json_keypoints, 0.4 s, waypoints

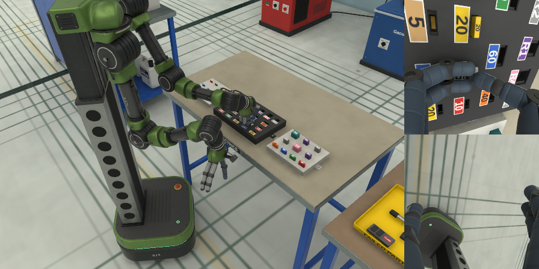R 378 -445 77, -14 -44 -89, -57 -70 43, 126, tips 0 -75 146, 12 74 147, -12 74 147. L 584 -59 42, 24 21 -95, 79 52 32, 0, tips 0 10 128, 12 -5 129, -12 -6 129. Base. Camera 344 -1299 1080, 0 75 -66, 100 -6 -7
{"right": {"points": [395.0, -393.0, 184.0, 419.2, -394.2, 45.7, 336.5, -496.5, 109.2], "thumb": [0.0, -74.9, 145.6], "index": [11.5, 73.7, 146.7], "middle": [-11.5, 73.7, 146.7]}, "left": {"points": [555.1, -84.6, 155.2, 592.2, -53.6, 44.9, 576.3, -64.0, 38.5], "thumb": [0.0, 10.2, 127.9], "index": [11.5, -4.7, 129.2], "middle": [-11.5, -6.2, 128.8]}, "base": [0.0, 0.0, 0.000]}

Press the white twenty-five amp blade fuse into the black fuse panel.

{"right": {"points": [396.3, -393.6, 183.7, 420.4, -394.8, 45.3, 337.7, -497.1, 108.8], "index": [11.5, 73.6, 146.8], "middle": [-11.5, 73.6, 146.8]}, "left": {"points": [556.7, -92.1, 159.7, 592.6, -60.2, 49.3, 576.6, -70.4, 42.9], "thumb": [0.0, 5.7, 127.8], "index": [11.5, -5.6, 129.4], "middle": [-11.5, -5.2, 129.1]}, "base": [0.0, 0.1, 0.000]}
